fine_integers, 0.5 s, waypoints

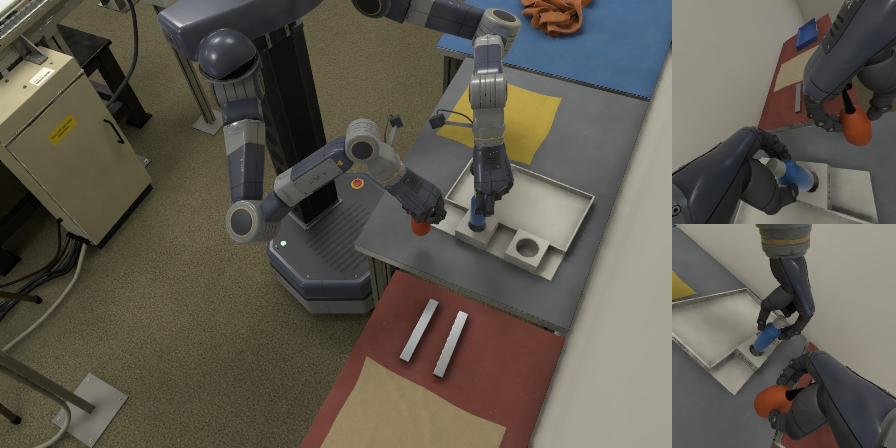R 508 -85 118, 0 0 -100, 92 39 0, 33, tips 15 22 124, 24 69 125, 7 70 125, -10 43 56, -22 42 51. L 578 21 122, -1 0 -100, -76 65 1, 30, tips 15 -24 124, 23 -69 125, 6 -69 125, -10 -43 56, -22 -41 51. Base. Camera 991 -594 1135, -48 29 -82, 66 74 -13
50763,-8518,11820,-17374,-26124,-9,3278,1517,2152,12425,2350,6880,12496,679,6978,12502,-1004,4301,5622,-2227,4209,5081,57846,2079,12239,13137,-28432,-85,2989,1502,-2428,12412,2332,-6937,12505,625,-6897,12480,-1041,-4319,5569,-2198,-4150,5132,0,0,0

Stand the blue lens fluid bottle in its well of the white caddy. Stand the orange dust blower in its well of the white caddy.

50728,-8486,11880,-17382,-26131,-4,1813,1537,2993,12255,2295,6459,12413,660,6509,12344,-1018,4245,5686,-2194,4214,5068,58016,2089,11560,13092,-28554,48,1509,1587,-3067,12275,2273,-6518,12416,625,-6571,12388,-1063,-4353,5540,-2129,-4069,5205,-22,-12,1
